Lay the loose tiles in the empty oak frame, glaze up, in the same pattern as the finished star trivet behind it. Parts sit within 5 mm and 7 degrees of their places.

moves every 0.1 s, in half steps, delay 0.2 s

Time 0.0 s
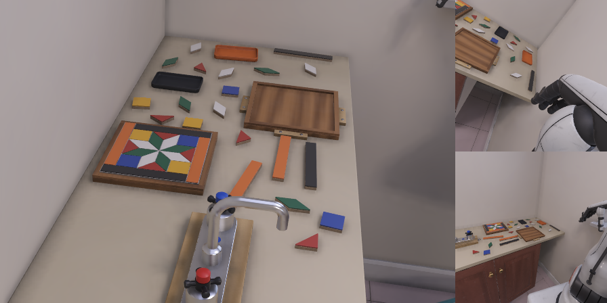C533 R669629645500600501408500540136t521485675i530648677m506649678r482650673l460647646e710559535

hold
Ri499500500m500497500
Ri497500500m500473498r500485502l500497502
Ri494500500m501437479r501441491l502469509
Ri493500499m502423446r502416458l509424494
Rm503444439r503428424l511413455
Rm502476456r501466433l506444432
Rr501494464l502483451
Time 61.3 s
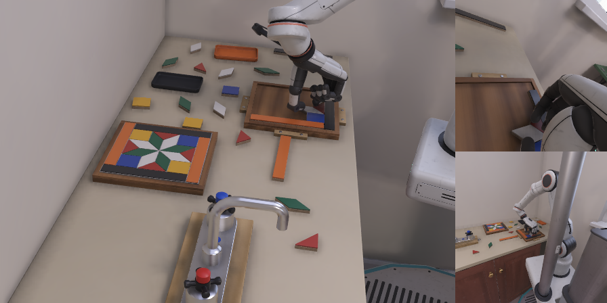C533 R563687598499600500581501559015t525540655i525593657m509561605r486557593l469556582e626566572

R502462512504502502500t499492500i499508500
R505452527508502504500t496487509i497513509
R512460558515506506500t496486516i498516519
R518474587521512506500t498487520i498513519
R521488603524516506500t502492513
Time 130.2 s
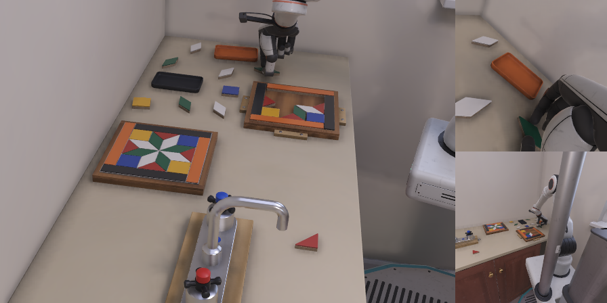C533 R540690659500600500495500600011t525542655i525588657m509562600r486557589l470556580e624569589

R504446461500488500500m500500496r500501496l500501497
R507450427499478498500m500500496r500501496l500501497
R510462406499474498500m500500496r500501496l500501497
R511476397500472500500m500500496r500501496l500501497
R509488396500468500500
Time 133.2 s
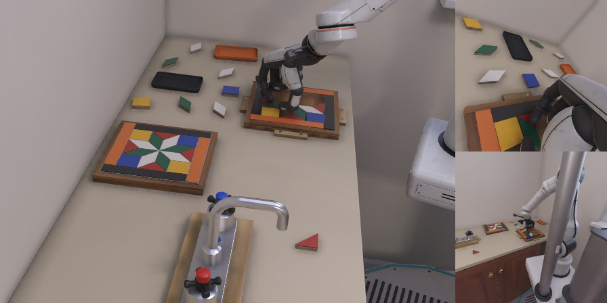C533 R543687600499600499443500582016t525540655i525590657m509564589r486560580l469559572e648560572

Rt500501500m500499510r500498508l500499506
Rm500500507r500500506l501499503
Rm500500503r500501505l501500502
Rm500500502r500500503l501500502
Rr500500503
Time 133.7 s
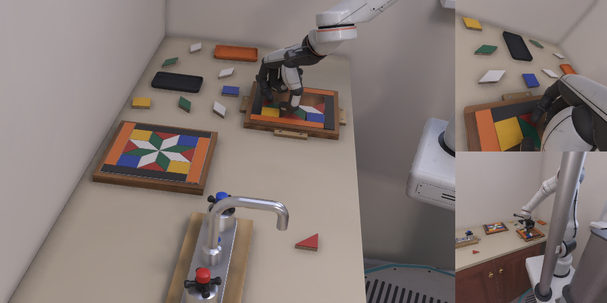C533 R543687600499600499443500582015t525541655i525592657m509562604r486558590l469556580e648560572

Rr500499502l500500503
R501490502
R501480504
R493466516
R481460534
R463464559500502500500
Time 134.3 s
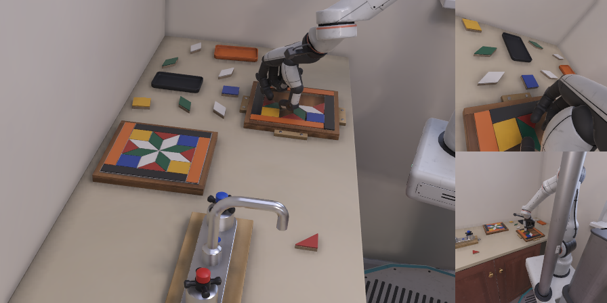C533 R542683602499600499443500582015t525541655i525592657m509561605r486557594l469556584e650560572

R450474581
R442484593500502500500
R442490596501504502500
R443498594
R443502594
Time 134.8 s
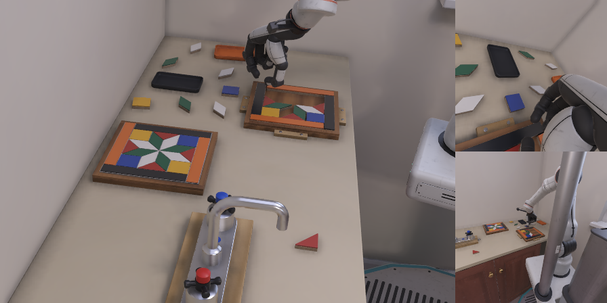C533 R531677620500600499444501583015t525541655i525592657m509561605r486557594l469556584e639562576

R443510594503504500500
R445516590
R452530577
R463538562503502503500
R478540536
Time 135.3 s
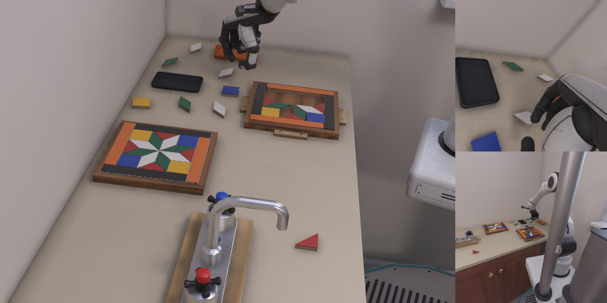C533 R515680644501600499446501584015t525541655i525592657m509561605r486557594l469556584e622570587

R491532518
R498520504
hold
hold
hold
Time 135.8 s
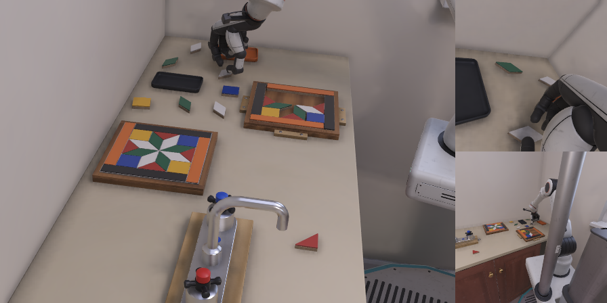C533 R511688652500600499446500584015t525541655i525592657m509561605r486557594l469556584e616574591

R502508499
R502518499
R502516499
hold
hold
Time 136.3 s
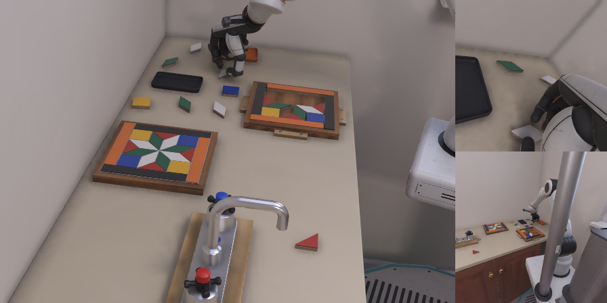C533 R511691652500600500446500584015t525541655i525592657m509561605r486557594l469556584e615575591

Rt499503500i500497500
Rt499505500i500495500
Rt500505500i501495500
Ri500494500
Rt500500499i500497499
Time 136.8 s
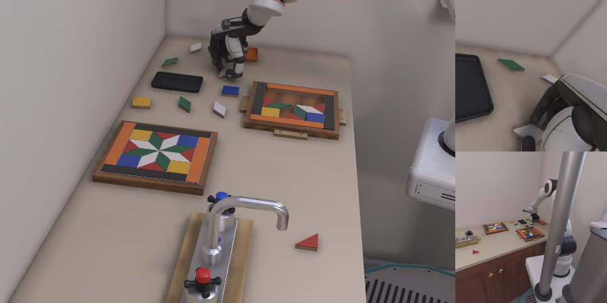C533 R511691651499600500446500584010t524544655i525590657m509561605r486557594l469556584e615575591

Rt501504497i501494496m500500497r500501497l501500497
Rt501508496i502492495m500500495r500500496l501501496
Rr500500496
Rt501510496i501491496m500500495r500500496l501501496
R502490499m500500496r500500496
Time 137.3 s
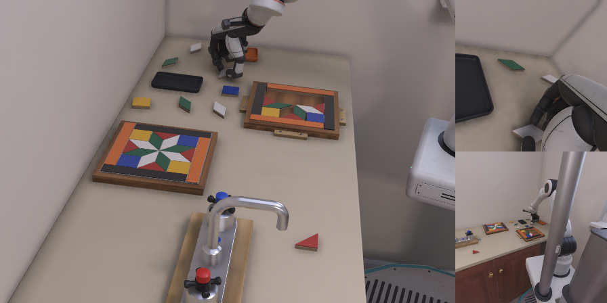C533 R511691651499600500446500584011t524543655i525588656m509561600r486557590l470557580e615575591

R502480499m500500496r500500496l500501497
R506462492m500500496r499501496l500501497
R516450479m500500496r499501496l500501497
R534448453500498500500m500500496r500501496l500501497
R547460432m500501496r500501497l500501497
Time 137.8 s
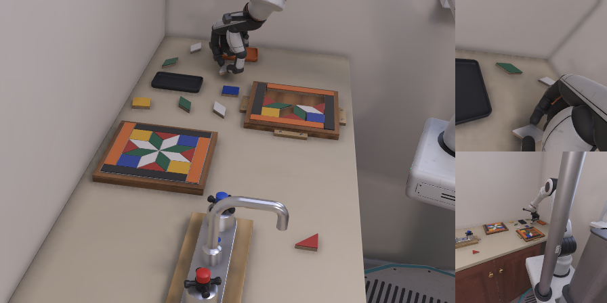C533 R513682648499600500446499584011t524542655i525588656m509562593r486558583l469558575e619572588

R554470418500496500500
R559482414m500502498r499502498
R559490412499496498500
R561496410
R561498410497496497500r500502499
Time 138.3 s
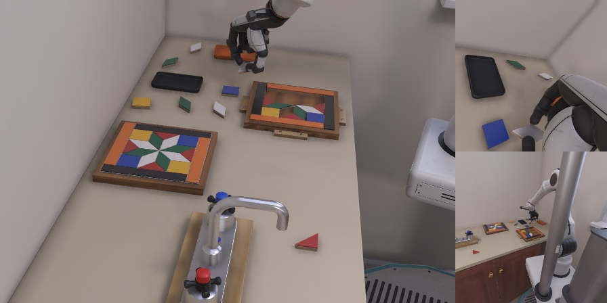C533 R526677628498600501444498583012t524542655i525588656m509563589r486559580l469559573e636563578

R559502412497496497500
R559508412497496497500
R557512416499496498500
R552518425497496497500
R544524437497496497500
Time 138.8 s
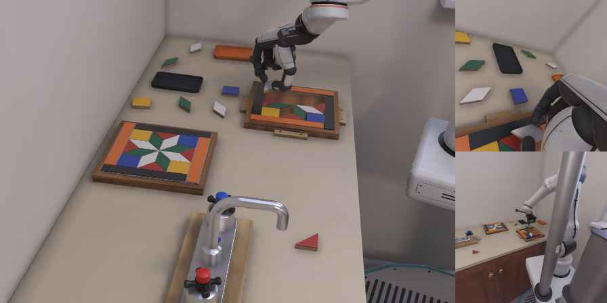C533 R541678604498600501442498581012t524542655i525588656m509564589r486561580l469559573e653559572

R531528456
R516526476
R508518491
R503508497
hold
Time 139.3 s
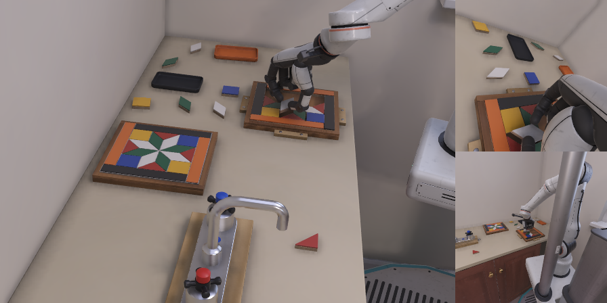C533 R548684594499600501440499580012t524542655i525588656m509564589r486561580l469559573e655559571

hold
R501504502497500503500
R501508502495500504500
R501508502
R501508502498502501500
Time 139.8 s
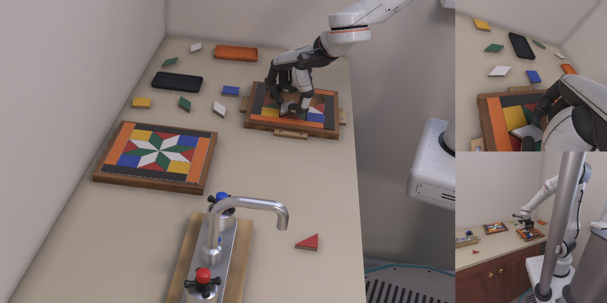C533 R548686594498600498440500580012t524542655i525588656m509564589r486561580l469559573e655559571

R501506502
Rt501508497i501494498
R501500502t500503499i500498499
Rt500499500i500501500
Rt500498500i500501500
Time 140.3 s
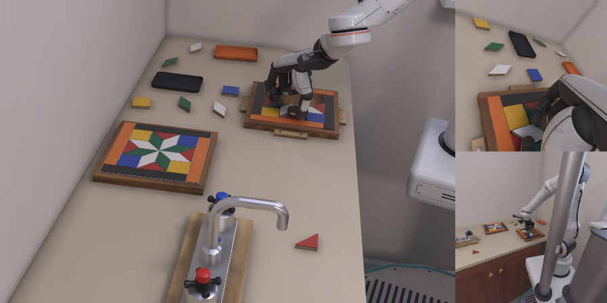C533 R548687594497600498441500581012t524543655i525588657m509564589r486561580l469559573e654559571

Rt500497500i500502500
Rt500498500i500504500m500499505r500498503l501498503
Rm500498510r500496505l501497504
Rm500498511r500497509l501497508
Rm500500509r500499506l500499505
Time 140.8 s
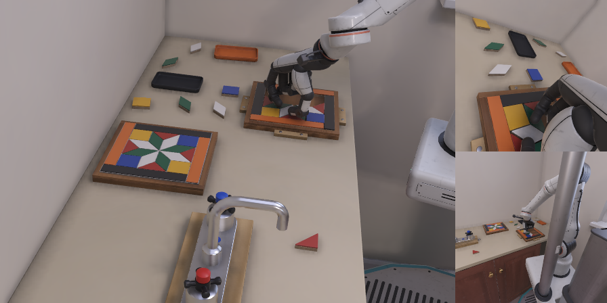C533 R548687594497600498441500581016t524540655i525592657m509562594r486559583l469557575e654559571

Rt500501500m500500506r500500504l500499504
Rm500500504r500500503l500500502
Rr500500503l501500502
Rr500500503l501500503
R503498500r500500503
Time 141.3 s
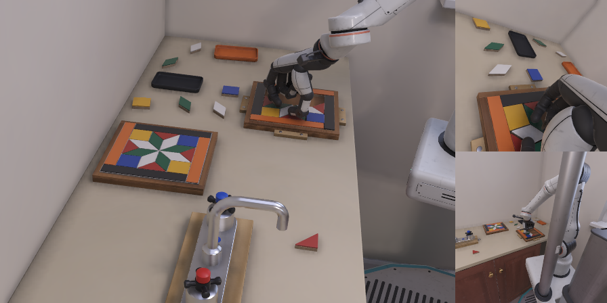C533 R548687594497600498441500581015t524541655i525593657m509561605r486557590l469556582e654559571

R503490500l500500502
R502480499
R502470480
R502466456
R501470426
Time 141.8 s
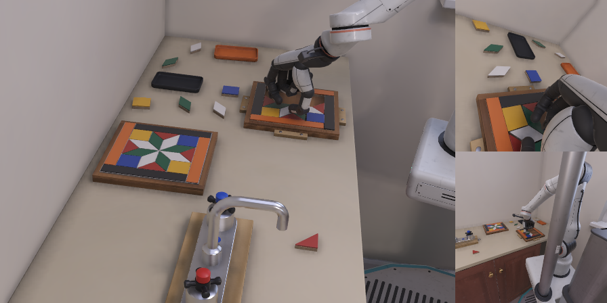C533 R548682591497600498441500581015t524541655i525593657m509561605r486557593l469556584e657559571

R501478405
R504486392l501500500
R504490392
R503492388
R504496390
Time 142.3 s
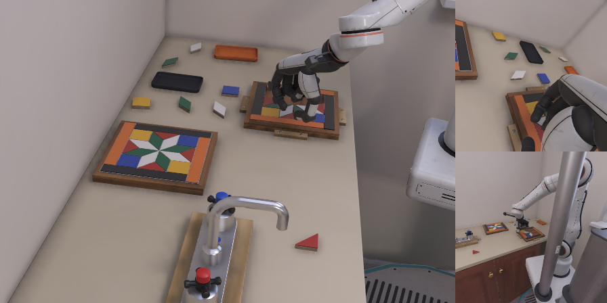C533 R548677567497600499441499581015t524541655i525593657m509561605r486557593l470556584e658559569

R503498391497498497500
R503498391
R503498391497500497500
R504500392
R504502392
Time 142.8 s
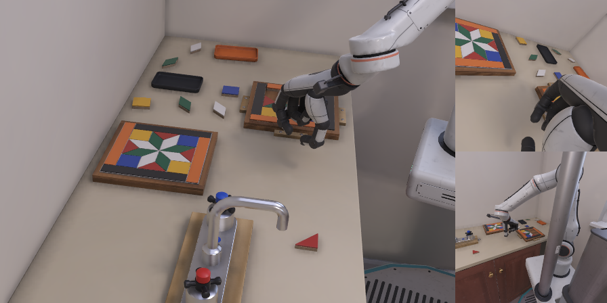C533 R549677537498600499441499581015t524541655i525593657m509561605r486557593l470556584e649560562

R503504391499498498500
R501504389
R503506391
R504506390
R504510392499500498500
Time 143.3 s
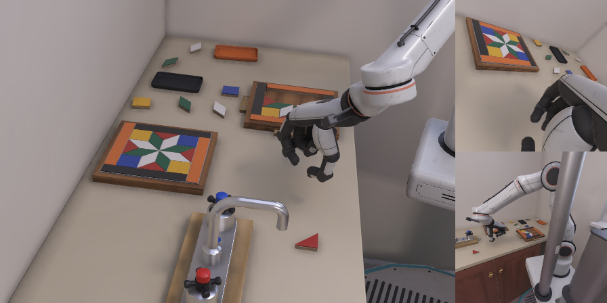C533 R549678505498600500441499581015t524541655i525593657m509561605r486557593l470556584e639565548

R502514394
R502520397
R503526407
R502530425
R501532452
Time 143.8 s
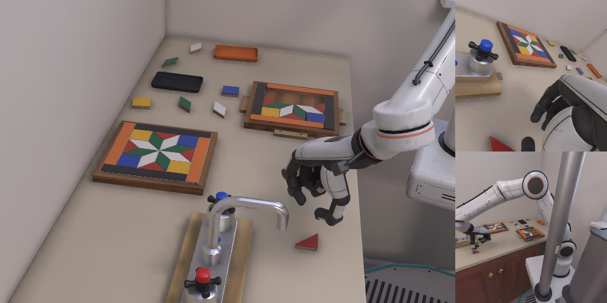C533 R550682480499600500441499581015t524541655i525593657m509561605r486557593l470556584e631575530

R501530476
R501520492
hold
hold
hold
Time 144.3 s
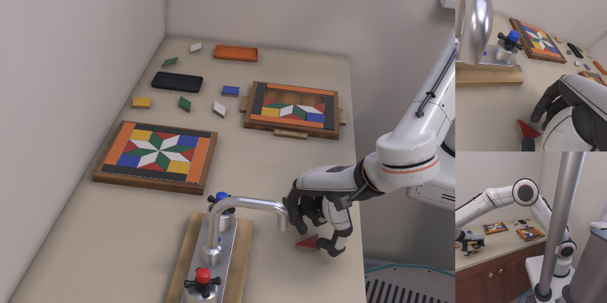C533 R550688472499600500441500581015t524541655i525593657m509561605r486557593l470556584e629580524

hold
hold
R500498503
hold
R500498503
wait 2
R501510502
R501520502t500502500i500497500
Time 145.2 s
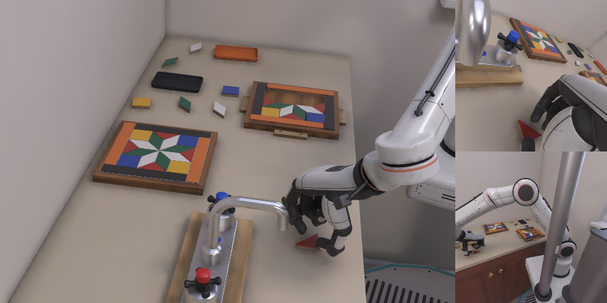C533 R550688472499600499441500581015t524541655i525593657m509561605r486557593l470556584e629579525

R501516502t500505500i500495500
Ri500495500
Ri500495500
Rt500498499i500499499
Rt501501498i501497498m500500499r500500498l500500499
